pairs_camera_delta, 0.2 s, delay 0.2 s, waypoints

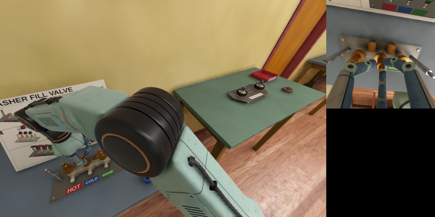R -341 206 497, 0 75 66, 100 -4 5, 24, tips 0 -20 146, 18 6 145, -15 14 146. Base. Camera 1516, 0 -75 -67

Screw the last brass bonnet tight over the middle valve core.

position x=+0 y=+0 z=+0 rotation rx=+0.1 ry=-31.7 rz=-28.0 grip=+2 thumb thumb_x=+0 thumb_y=-1 thumb_z=+1 index index_x=+1 index_y=+3 index_z=+1 middle middle_x=-3 middle_y=-2 middle_z=+1 | base forward=+0 left=+0 turn_left=+0.0
